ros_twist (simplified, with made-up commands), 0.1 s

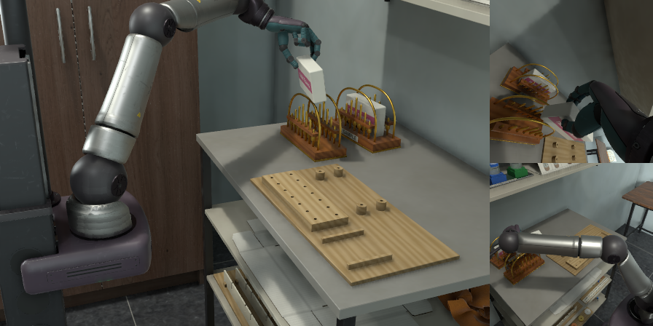R 641 271 234, 21 -45 -87, 94 -14 30, 32, tips 15 23 124, 24 69 125, 7 69 125, -10 43 56, -22 41 51. Base. Camera -50 -1225 668, 30 86 -41, 94 -33 0

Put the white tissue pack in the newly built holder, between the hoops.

twist: {linear: {x: 0.009, y: 0.193, z: 0.012}, angular: {x: -0.10, y: 0.04, z: 0.41}}
gripper: {position: 0.017}
thumb: {thumb_x: 0.000, thumb_y: 0.000, thumb_z: 0.000}
index: {index_x: 0.000, index_y: 0.000, index_z: 0.000}
middle: {middle_x: 0.000, middle_y: 0.000, middle_z: 0.000}
ring: {ring_x: 0.000, ring_y: 0.000, ring_z: 0.000}
little: {little_x: 0.000, little_y: 0.000, little_z: 0.000}
cmd_vel: {linear: {x: 0.000, y: 0.000}, angular: {z: 0.00}}
